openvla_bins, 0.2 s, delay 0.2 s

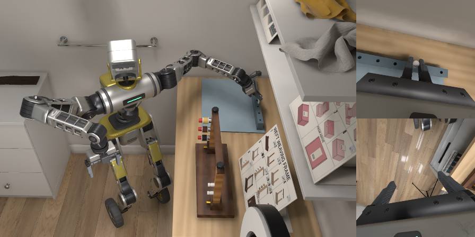R -307 209 1485, 0 73 68, 85 -36 38, 110. L 471 -123 2038, 67 57 48, -6 68 -73, 15. Base. Camera 1437, 0 -73 -68

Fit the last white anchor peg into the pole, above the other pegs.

128 128 128 128 128 128 255 112 135 89 138 154 141 0 128 128 128
